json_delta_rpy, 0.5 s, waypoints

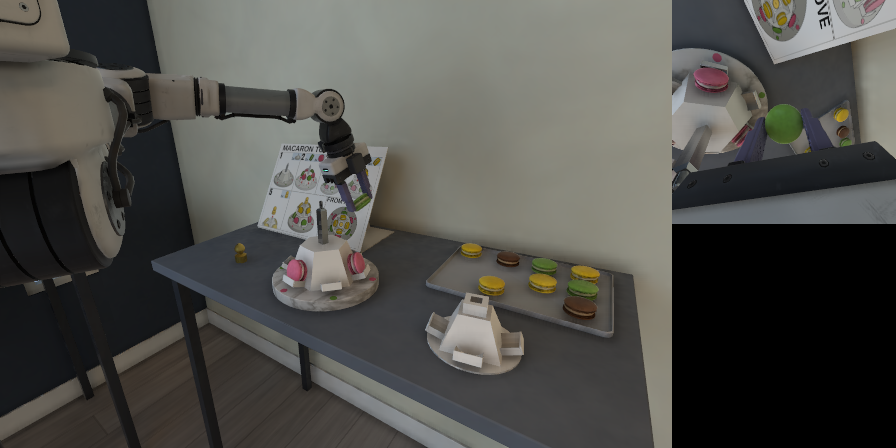R 829 -55 1018, 24 -22 -94, 85 -43 32, 47. Base. Camera 104 -311 1225, 87 38 -32, 39 -92 -5

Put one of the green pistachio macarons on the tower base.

{"arm": {"position": {"x": -70.1, "y": 124.7, "z": 1.8}, "rotation": {"roll": -19.5, "pitch": 18.7, "yaw": 13.2}, "grip": 0.38}, "base": {"forward": -0.3, "left": -0.1, "turn_left": 0.0}}
